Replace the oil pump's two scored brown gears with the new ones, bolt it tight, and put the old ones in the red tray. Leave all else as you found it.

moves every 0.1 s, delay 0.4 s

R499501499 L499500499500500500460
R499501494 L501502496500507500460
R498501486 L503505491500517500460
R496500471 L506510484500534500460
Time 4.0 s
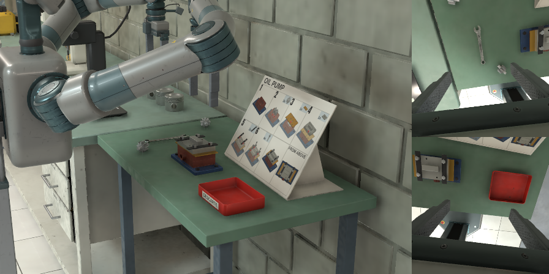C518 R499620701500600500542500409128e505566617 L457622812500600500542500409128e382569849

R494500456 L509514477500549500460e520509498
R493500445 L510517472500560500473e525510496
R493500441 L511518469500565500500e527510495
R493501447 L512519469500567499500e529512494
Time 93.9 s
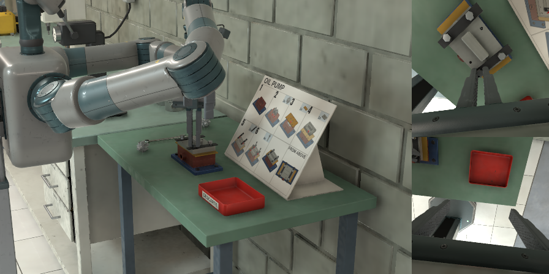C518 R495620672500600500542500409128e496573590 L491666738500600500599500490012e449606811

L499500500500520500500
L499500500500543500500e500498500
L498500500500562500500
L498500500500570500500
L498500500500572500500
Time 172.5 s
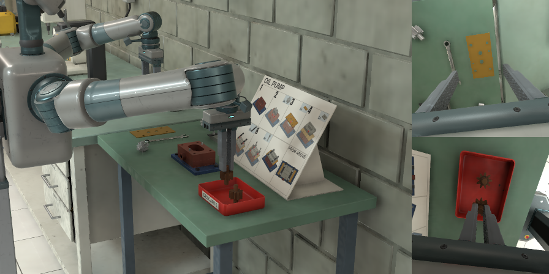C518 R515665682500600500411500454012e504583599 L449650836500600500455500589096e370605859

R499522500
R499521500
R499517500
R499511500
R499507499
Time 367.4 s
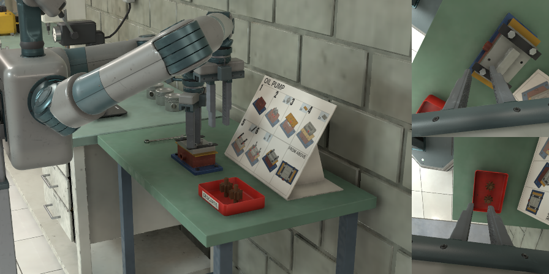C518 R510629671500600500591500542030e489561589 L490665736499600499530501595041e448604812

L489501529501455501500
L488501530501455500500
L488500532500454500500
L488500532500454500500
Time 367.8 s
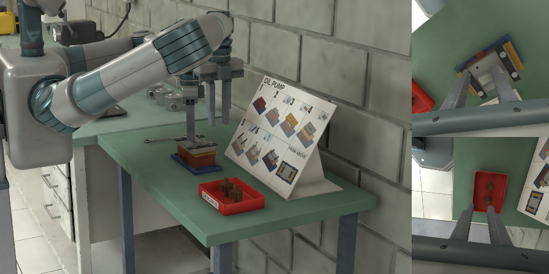C518 R509629672501600500591500542030e489561590 L486662750500600500476500597045e441601821

L488500532500454500500
L488501531501455501500e477496521
L488501531500455501500e477494519
L488502531500455501500
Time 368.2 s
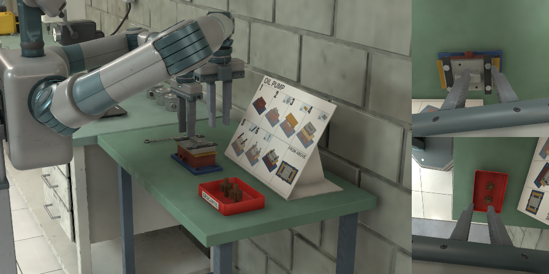C518 R509629672500600500591500542030e489561589 L483662760500600500430500571045e434600829

L488503531500455500500
L488504531501455500500
L488505530501455500500
L489506530500454500500
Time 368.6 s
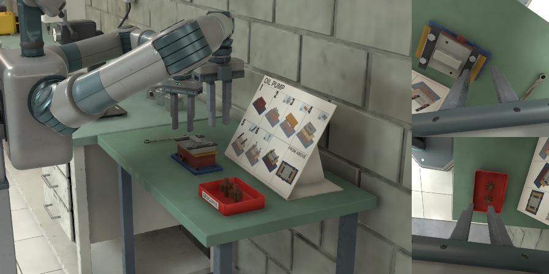C518 R509629672500600500591500542030e489561589 L480662769500600500405500532045e425599836

L489507530500454500500e475501516
L489508530500455500500e475500515
L488509530500455500500
L488509530500455500500
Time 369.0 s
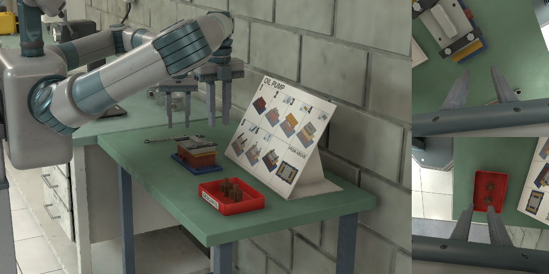C518 R509629672500600500591500542030e489561589 L475664781500600500404500472045e417600842

L488509530500455500500
L488509530500455501500
L489509530500455501500
L489509530500454500500e476500510
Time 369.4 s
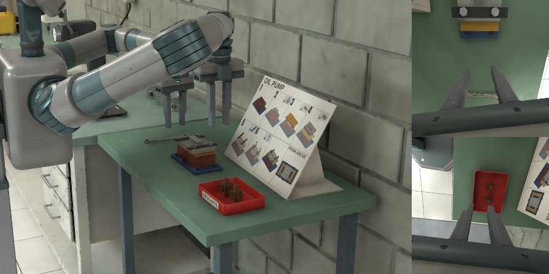C518 R509629672500600500591500542030e489561589 L472667791500600500432500427045e408601847

L489509530501454500500e476501510
L489508530501455500500e477502509
L489509529500455500500e478505508
L489511527500458500500e479504507
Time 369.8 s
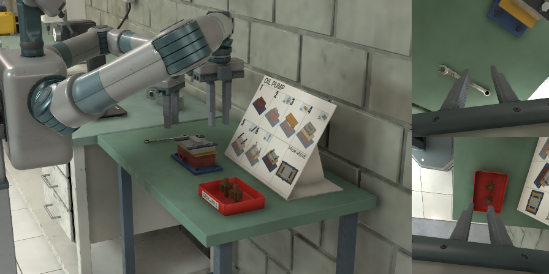C518 R509629672500600500591500542030e489561589 L468670801499600499479499402045e399602851

L492514519500470500500
L495515511500484500500
L498512504
hold
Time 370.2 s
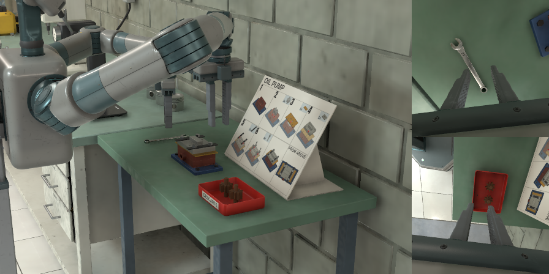C518 R509629672500600500591500542030e489560589 L464673811500600499531499405045e391603854

hold
L499501499
hold
hold
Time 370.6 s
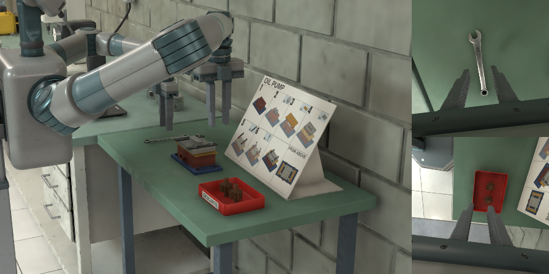C518 R509629672500600500591500542030e489561589 L464677814500600499544499410045e389605855

hold
hold
L499501499
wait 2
L500505499
L500509499501500500500
L500516499
L500521500
L500523500
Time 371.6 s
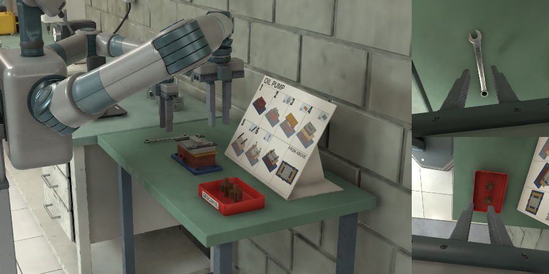C518 R509629672500600500591500542030e489561589 L463677814500600499544499410045e389605855

L499521500
L499515500
L499508499
hold
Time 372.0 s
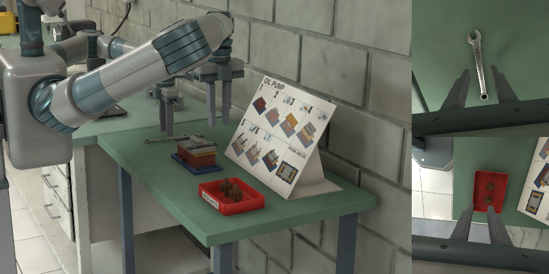C518 R509629672500600500591500542030e489561589 L464683814499600500544500410045e390608855

hold
L499502500500500500460
L499502500500500500460
L499502500500500500463
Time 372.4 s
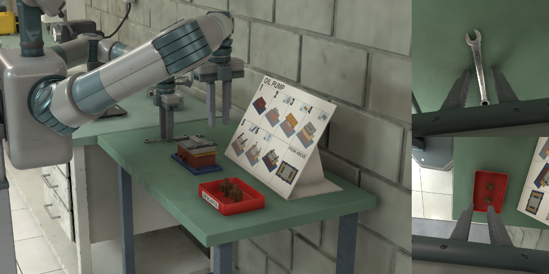C518 R509629672500600500591500542030e489561589 L464687814500600500544500410045e390610855

hold
hold
hold
hold
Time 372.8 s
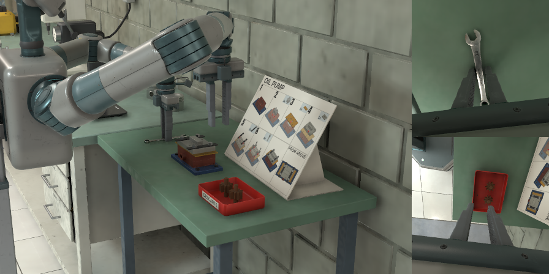C518 R509629672500600500591500542030e489561589 L464687814500600500544500410013e390610855

hold
L499497500
L499492500
L500483499
L501476496500499500500
L507467483500494500500e514482495
L513462469500488500500e526477490
L518458456500483500500
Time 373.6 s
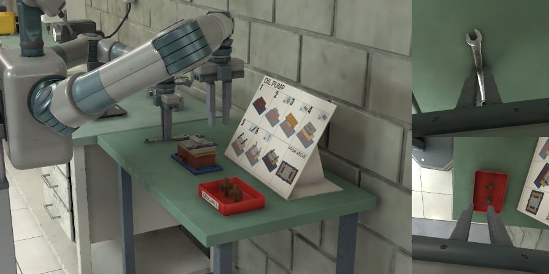C518 R509629672500600500591500542030e489561589 L464685814500600500544500410013e390609855

L520458451500481500500
L521462448500480500500
L522468447500480500500
L523478443500480500500
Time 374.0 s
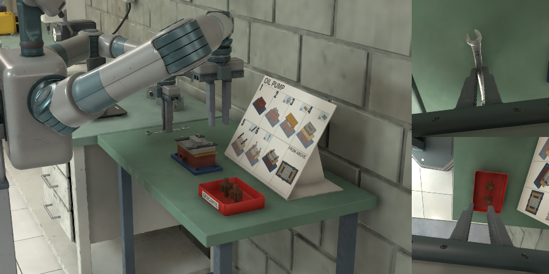C518 R509629672500600500591500542030e489561589 L468673806500600500554500416013e397603852

L524487440500481500500e550484467
L525494438500481500500e551487463
L526498437500480499500e550490460
L526500436499480499500e548492457
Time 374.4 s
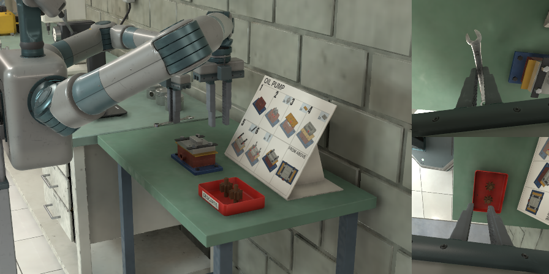C518 R509629672500600500591500542030e489561589 L475661788500600500572501431013e412595844

L526501436499480499500
L526500436499481499500
L526500436500481499500
L526500436500480499500
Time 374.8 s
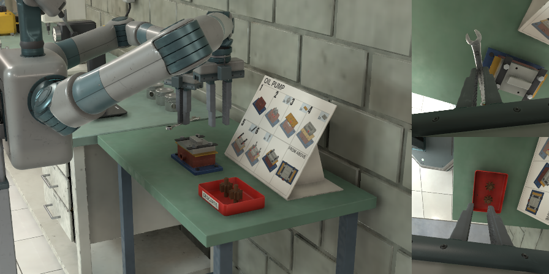C518 R509629672500600500591500542030e489561589 L485659767499600501586501449013e430592831

L526501436500480499500
L526501437500480499500e534496442
L525501439499481499500e530498443
L520505452499485499500e522499454
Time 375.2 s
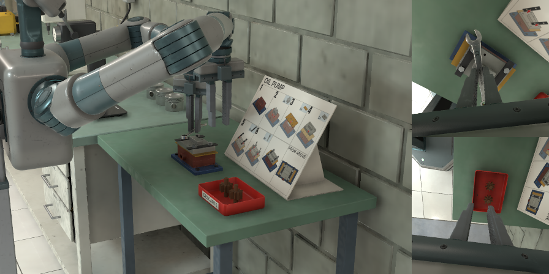C518 R510629672500600500591500542030e489561589 L494659745499600501596501471013e445590814

L513510467499490499500
L506515484500495499500
L502517494
L499516498
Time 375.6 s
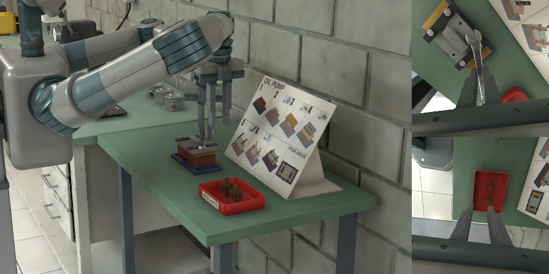C518 R510629671500600500591500542030e489561589 L503660724499600500600501493013e456589794

L499513500
hold
L499504501
hold
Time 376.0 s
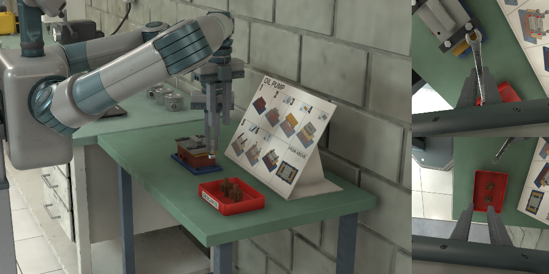C518 R509629672500600500591500542030e489561589 L505665720500600500600500497013e458592790

hold
hold
hold
hold
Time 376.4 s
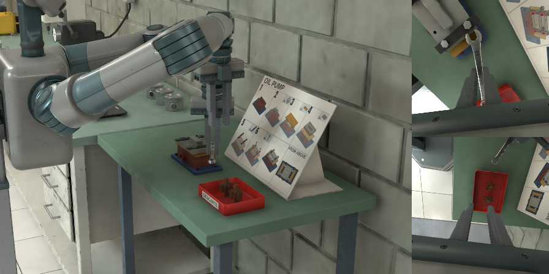C518 R510629672500600500591500542030e489561589 L505667720500600500600500497013e458593790

L498500501
L498500502
hold
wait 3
L499500503499499500500
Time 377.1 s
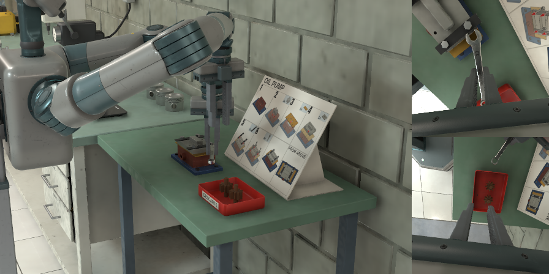C518 R510629672500600500591500542030e489561589 L505667720500600500600500497013e458593791

L499500505499498500500
L498500507
L497500507
L497500507
L497500508
L497500508
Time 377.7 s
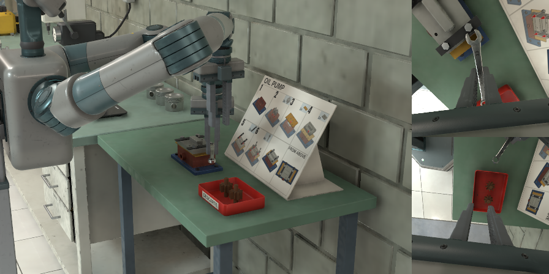C518 R510629672500600500591500542030e489561589 L505667722500600499600500499013e458593792

L497500508
hold
hold
hold
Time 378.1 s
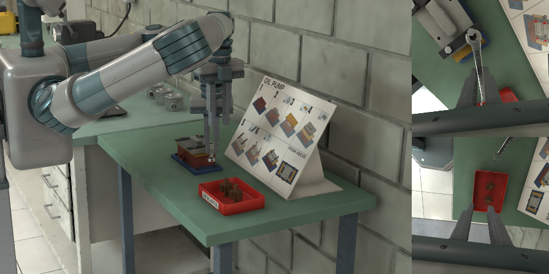C518 R510629672500600500591500542030e489561589 L504667724500600499600500499013e457593794

hold
L497500501500503500500
L494500501500507499500
L489500501500513499500
L486500501500518500500
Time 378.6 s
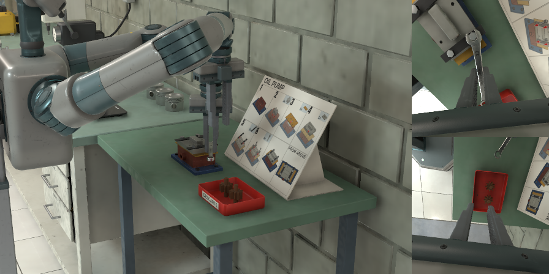C518 R510629672500600500591500542030e489561589 L504667725500600500600500499013e456593795

L484500502500521500500
L484500503500522501500
L484500504500522500500
L484500505500522501500e496499508
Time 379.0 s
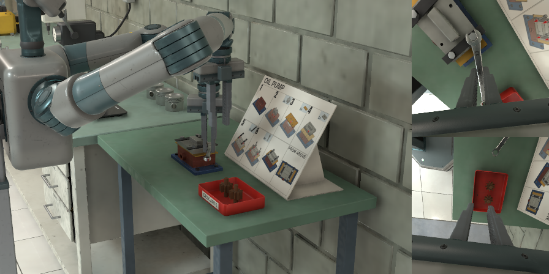C518 R510629672500600500591500542030e489561589 L501667725500600500599500483013e456594797

L484500506500522500500
L485501507500522501500
L485501508501522501500
L486501509501522501500
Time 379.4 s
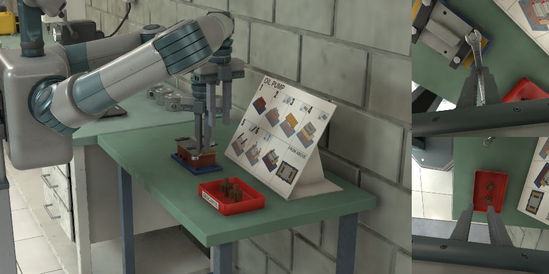C518 R510629672500600500591500542030e489561589 L496667727500600499591499459013e454594800

L487501508500519501500
L490500507500515501500
hold
L495501503
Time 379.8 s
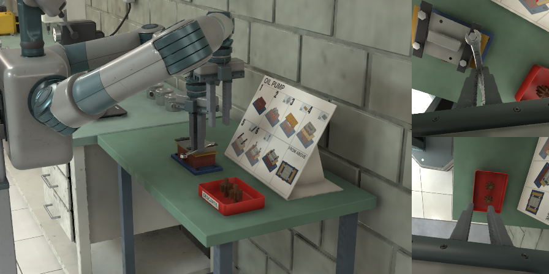C518 R510629672500600500591500542030e489561589 L493667728501600500580499440013e453594803

hold
hold
L498501501501499501500
L499501500501497501500
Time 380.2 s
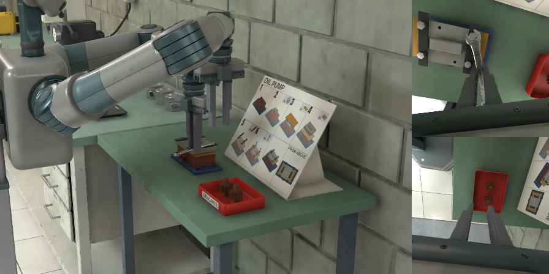C518 R510629671500600500591500542030e489561589 L491667730500600499572499431013e452595805

L500501499500494501500
L501500498500493500500
L500500496
L497500494
L495500492
